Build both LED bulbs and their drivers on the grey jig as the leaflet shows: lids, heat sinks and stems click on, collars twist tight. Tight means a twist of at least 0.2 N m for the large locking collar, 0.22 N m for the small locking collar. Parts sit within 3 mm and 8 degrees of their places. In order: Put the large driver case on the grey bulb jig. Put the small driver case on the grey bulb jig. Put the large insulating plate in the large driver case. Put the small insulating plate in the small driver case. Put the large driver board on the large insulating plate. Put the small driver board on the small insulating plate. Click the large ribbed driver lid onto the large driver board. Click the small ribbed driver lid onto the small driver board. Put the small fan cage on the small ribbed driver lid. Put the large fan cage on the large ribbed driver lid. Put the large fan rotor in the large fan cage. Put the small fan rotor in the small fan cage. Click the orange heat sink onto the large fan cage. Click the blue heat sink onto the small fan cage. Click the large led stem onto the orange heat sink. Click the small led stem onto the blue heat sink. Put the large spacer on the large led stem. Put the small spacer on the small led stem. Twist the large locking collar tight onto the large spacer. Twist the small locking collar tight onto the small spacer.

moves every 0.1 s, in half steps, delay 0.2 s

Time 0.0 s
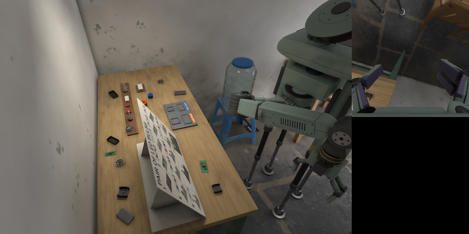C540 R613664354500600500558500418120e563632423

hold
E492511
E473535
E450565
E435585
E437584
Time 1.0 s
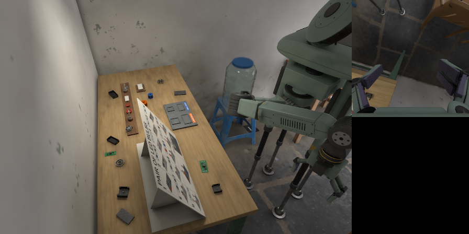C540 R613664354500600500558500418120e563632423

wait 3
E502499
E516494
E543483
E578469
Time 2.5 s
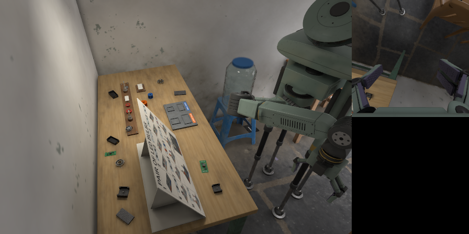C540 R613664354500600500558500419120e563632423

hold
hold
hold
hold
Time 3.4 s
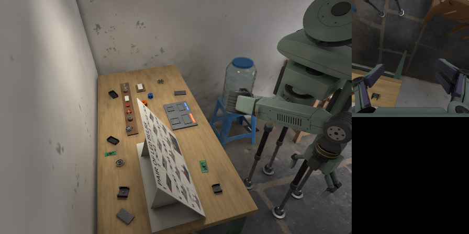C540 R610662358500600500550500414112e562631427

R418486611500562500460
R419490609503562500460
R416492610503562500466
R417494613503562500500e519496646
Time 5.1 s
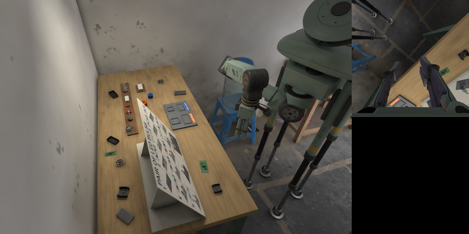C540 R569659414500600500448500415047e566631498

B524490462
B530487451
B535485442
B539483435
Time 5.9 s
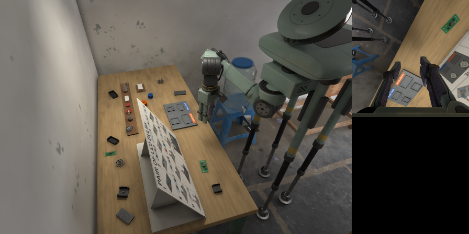C540 R533659439500600500430500428047e548631525

B547478421
B545479425
B542481429
B538483436
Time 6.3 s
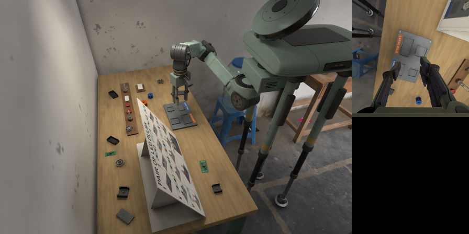C540 R501659476500600500414500449047e538631552

B534485443
B529487451
B523490460
B517493472
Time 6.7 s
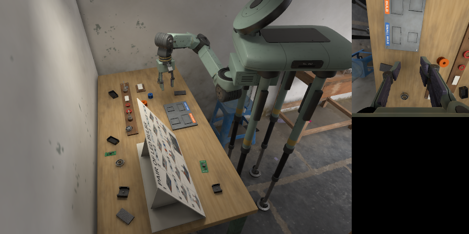C540 R484659509500600499406500466047e535631576

B510496484
hold
hold
hold
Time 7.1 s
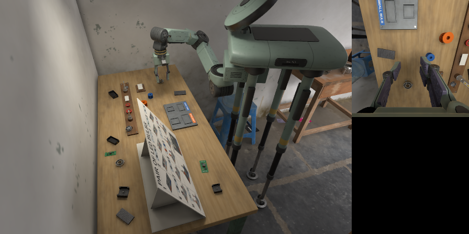C540 R478659525500600499403500474047e535631588

hold
hold
hold
hold
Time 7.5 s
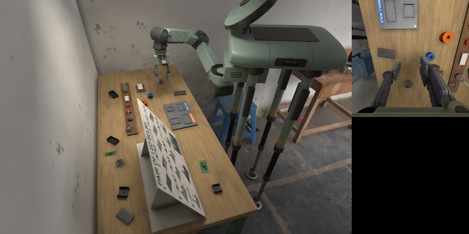C540 R478659525500600500403500474047e535631587

R500492500e500492500
R500478500e500478500
R500464500e500464500
R500462500e500460500
R500470500e500470500
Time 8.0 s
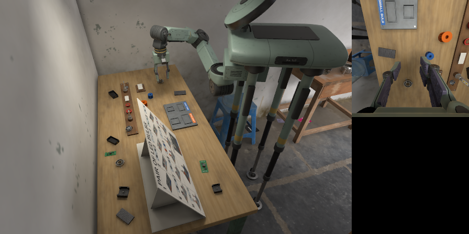C540 R478657525500600500403500474047e535629587

Re500486500
hold
hold
hold
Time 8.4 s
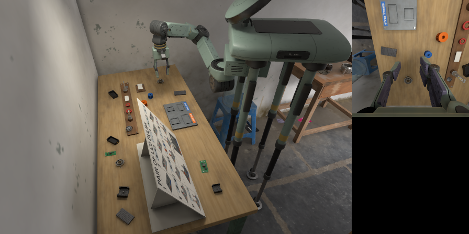C540 R478651525500600500403500474047e535623588

R498498498
R483498496500498500500
R463498495500494500500
R434502491500490500500
R407506487500488500500
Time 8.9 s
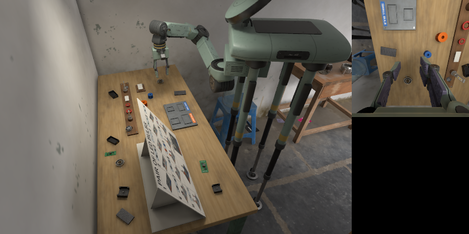C540 R477651525500600500403500474047e534623587

R389512486500486500500
R381514487500484502500
R374518492500482502500
R372522494500482502500
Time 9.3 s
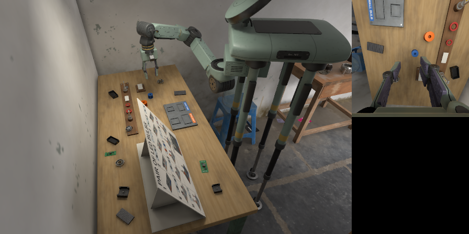C540 R460652523501600499406501466047e520623581

R373526500500482502500
R377530504501484504500
R378534512501484504500
R381540517503482504500
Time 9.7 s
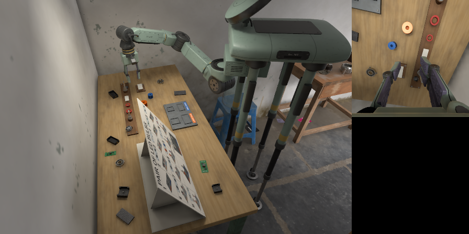C540 R434656521501600499411501455047e503626570

R389548526502482502500
R395558531500484502500
R421564530501486504500
R451562523503488504500
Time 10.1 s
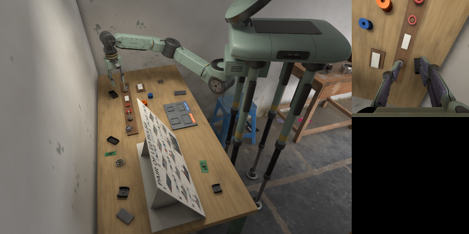C540 R413662524501600500416501445047e489630557

R476546514
R491530505
R498514502500500502500
R500508502
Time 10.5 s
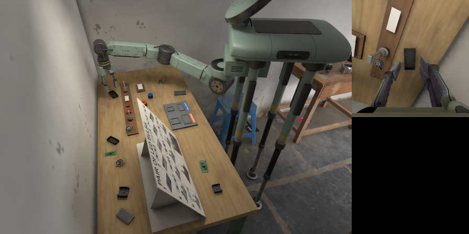C540 R399676529501600500422501438047e483636550

hold
hold
hold
hold
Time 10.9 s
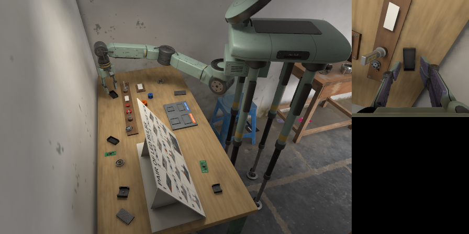C540 R398678529500600500422500438047e483637551

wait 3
R504512499
R508524499
R506532499
R502528500
R500520500
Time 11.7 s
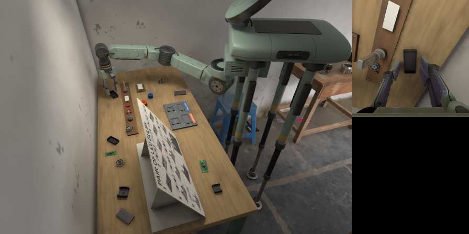C540 R399681529500600500422500438047e484639553

R500514500
R500508500
hold
hold
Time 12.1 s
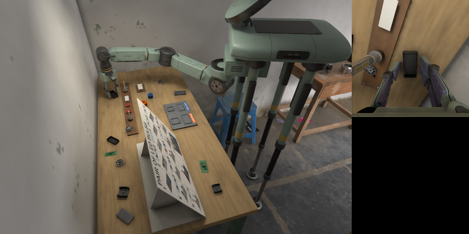C540 R399685529500600500422500438047e484641554

R500500500500500500481
hold
hold
hold
hold
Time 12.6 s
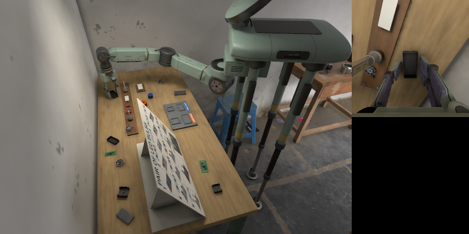C540 R399685529500600500422500438041e484641554

hold
R500500500500500500493
R500500500500500500504
hold
